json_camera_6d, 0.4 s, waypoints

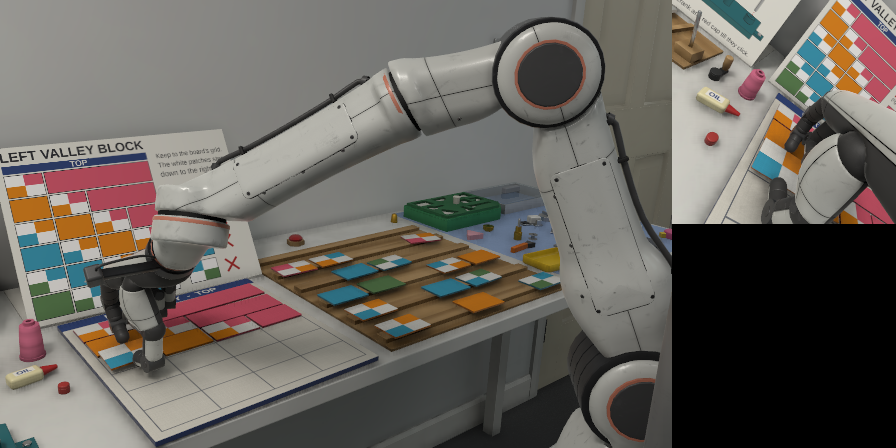R -289 184 944, -9 92 39, -63 -36 69, 26, tips 24 33 155, 24 97 157, 9 63 91, -14 60 82, -31 59 74. Base. Camera 479, 2 -95 -30
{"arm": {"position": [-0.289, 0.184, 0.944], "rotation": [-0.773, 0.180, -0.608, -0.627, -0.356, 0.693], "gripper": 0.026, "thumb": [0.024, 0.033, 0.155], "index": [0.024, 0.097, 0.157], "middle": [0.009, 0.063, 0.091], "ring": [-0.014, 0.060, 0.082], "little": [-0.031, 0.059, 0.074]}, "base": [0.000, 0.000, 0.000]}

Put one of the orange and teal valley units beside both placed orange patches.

{"arm": {"position": [-0.290, 0.191, 0.946], "rotation": [-0.774, 0.180, -0.608, -0.627, -0.356, 0.693], "gripper": 0.024, "thumb": [0.025, 0.033, 0.155], "index": [0.024, 0.096, 0.157], "middle": [0.009, 0.063, 0.091], "ring": [-0.015, 0.061, 0.081], "little": [-0.030, 0.058, 0.075]}, "base": [0.000, 0.000, 0.000]}
